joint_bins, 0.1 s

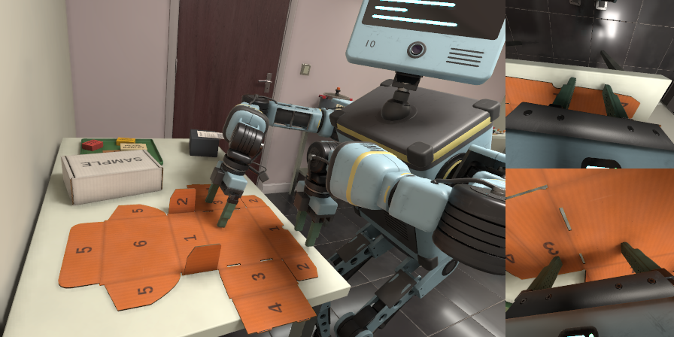R joints 126 22 -93 92 -103 82 -109, 589 -73 837, 27 0 -96, 0 100 0, 110. L joints 132 30 -96 122 95 -83 87, 403 80 847, 1 -3 -100, 8 100 -2, 51. Torso joints 304. Base. Camera 818 566 1253, -41 -83 -38, -91 38 16

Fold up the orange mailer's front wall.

128 128 128 128 128 128 128 255 126 129 126 130 125 129 128 117 128 128 128 128
